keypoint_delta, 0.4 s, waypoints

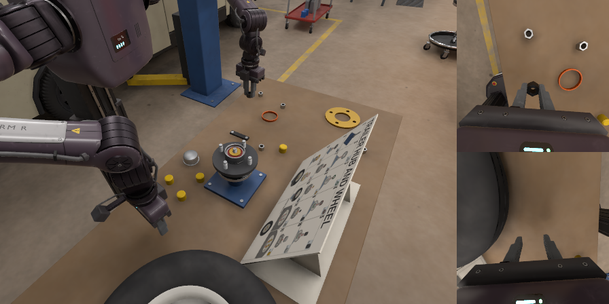R -199 567 321, 0 100 0, -73 0 68, 44. L 68 587 933, 0 100 -1, 75 -1 -66, 23. Base. Camera 664, -3 71 71, 100 4 0

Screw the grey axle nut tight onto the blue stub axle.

R501501499499499500499499500 L481438377498500523502499483 B500500500
